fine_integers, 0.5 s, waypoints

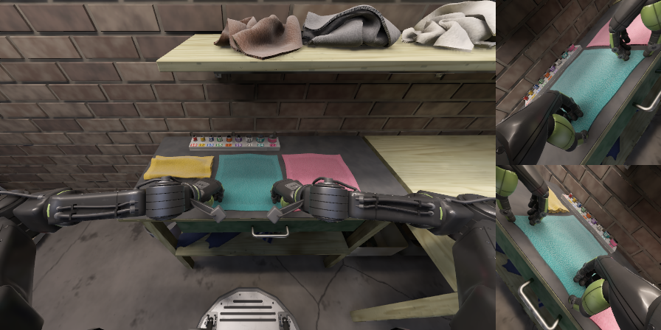R 381 -100 816, 6 3 -100, 94 33 6, 25, tips 15 27 124, 21 67 125, 4 67 125, -12 68 121, -28 70 109. L 385 104 818, 7 -2 -100, -93 35 -7, 26, tips 15 -26 124, 21 -67 125, 4 -68 125, -13 -68 121, -28 -70 109. Base. Head 0 45. Camera 101 0 1279, 71 0 -71, 0 -100 0
38087,-9998,81628,17972,25378,865,2546,1482,2661,12387,2075,6698,12526,434,6717,12482,-1208,6791,12137,-2779,6999,10921,38516,10357,81764,-17610,25457,-831,2643,1480,-2631,12443,2089,-6747,12528,448,-6802,12526,-1275,-6771,12146,-2755,-7043,10928,0,0,0,-11,7863

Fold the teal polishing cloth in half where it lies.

38153,-9934,81310,17983,25399,830,0,1767,4992,11648,2078,5363,12162,432,6065,12272,-1208,6191,12137,-2778,6399,10921,38597,10365,81464,-17622,25462,-822,0,1658,-4652,11918,2089,-5700,12318,449,-6178,12416,-1275,-6153,12148,-2769,-6332,10932,0,7,0,-28,7855
